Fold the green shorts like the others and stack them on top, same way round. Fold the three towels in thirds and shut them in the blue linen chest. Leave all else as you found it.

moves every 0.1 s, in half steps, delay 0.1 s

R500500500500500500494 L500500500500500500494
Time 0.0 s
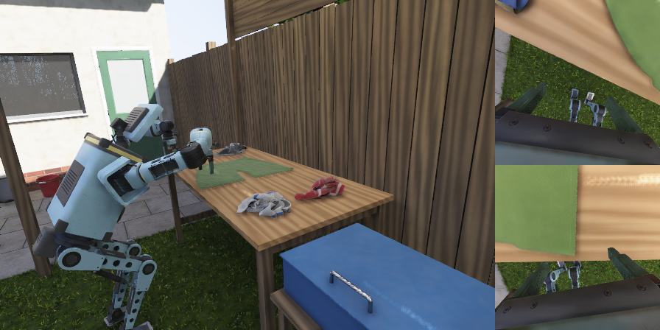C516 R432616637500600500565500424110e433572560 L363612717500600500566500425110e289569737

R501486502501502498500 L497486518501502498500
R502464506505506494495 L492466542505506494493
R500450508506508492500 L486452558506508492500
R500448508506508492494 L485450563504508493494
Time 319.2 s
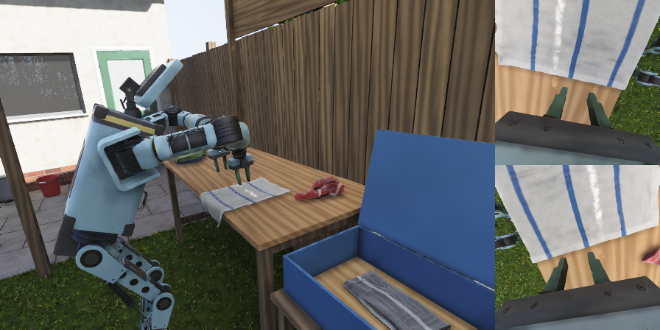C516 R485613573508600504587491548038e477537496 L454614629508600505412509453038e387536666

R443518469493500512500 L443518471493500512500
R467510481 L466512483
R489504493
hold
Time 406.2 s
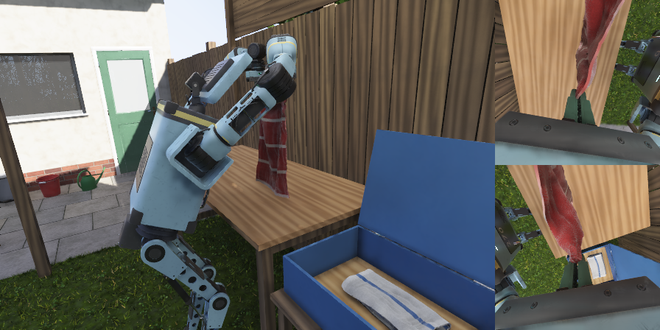C516 R534518555501600500593499536004e521499488 L513518609500600500407500463003e450492645

hold
hold
hold
hold
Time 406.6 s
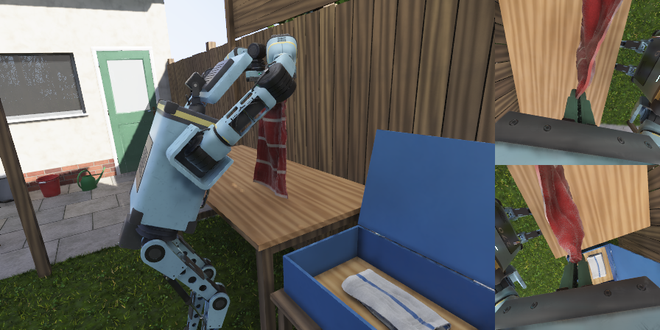C516 R534518555501600500593499536004e521499488 L513518609500600500407500463003e450492645

hold
hold
hold
hold
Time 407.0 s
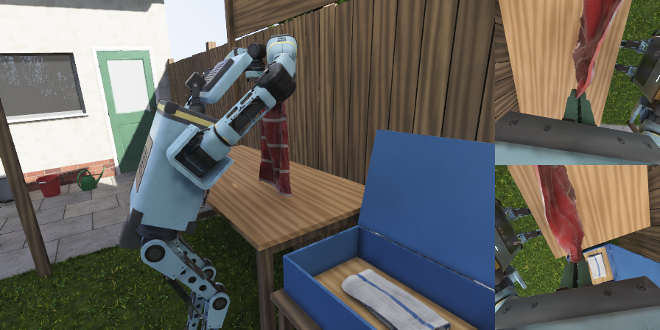C516 R534518555501600500593499536004e521499488 L513518609500600500407500463003e450492645

R486498488498500507500e493492492 L483498493497500503500
R470494478495500512500e486486481 L469494486496500507500
R463492474495500512500e485484477 L460492485495500512500e501508510
R463492474497500509500e485484477 L460492485495500512500e508514514
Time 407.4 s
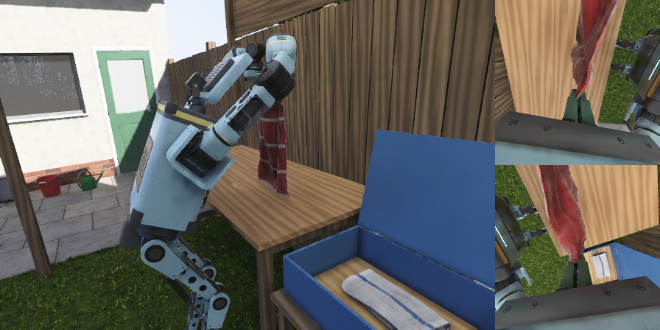C516 R529517552495600498593505536004e519498486 L508517607496600498407496463003e449491645

R467492474497500511500e485484477 L462496486495500512500
R467492474495500512500e485486479 L464494486495502512500
R465492475495500512500e484486482 L462492486495502512500
R468492476495500512500e484488482 L464494486497500509500
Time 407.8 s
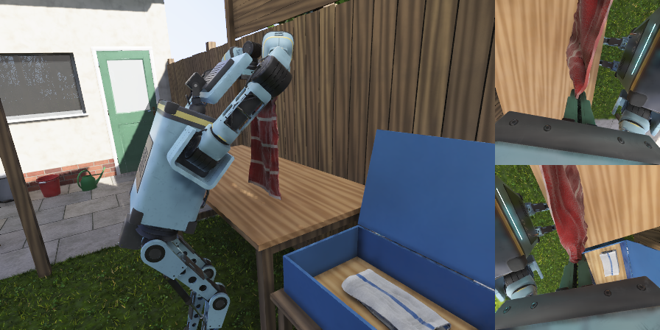C516 R522516547487599495592513536004e516494481 L500516603488599495408487464003e449493647

R479496485e490492488 L479496492498500507500
L493498498
hold
R502500501
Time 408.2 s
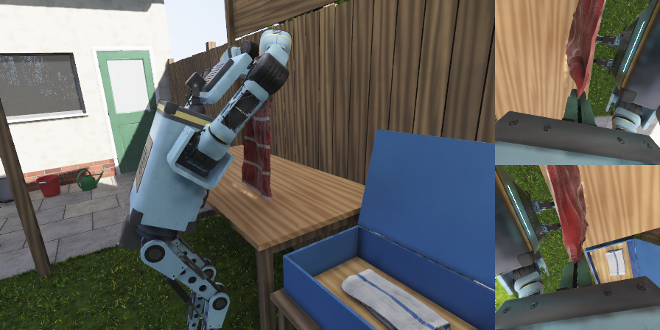C516 R518515544484598493592518535004e514492478 L496515602484598493408482465003e448493648

hold
hold
hold
L502500499
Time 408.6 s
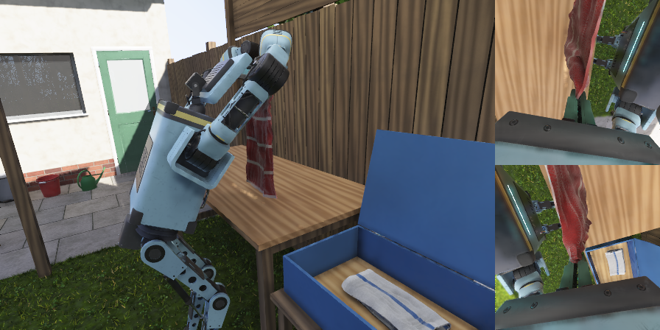C516 R518515544484598494592518535004e514493478 L496515602484598493408482465003e448493648

hold
hold
hold
L500500500
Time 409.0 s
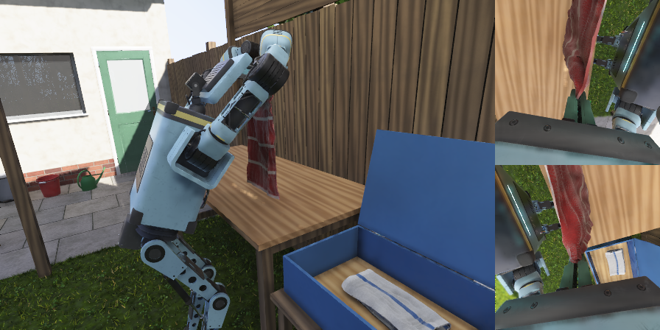C516 R518515544484598493592518535004e514493478 L496515602484598493408482465003e448493648

hold
hold
R501500498 L499500502
R501500496
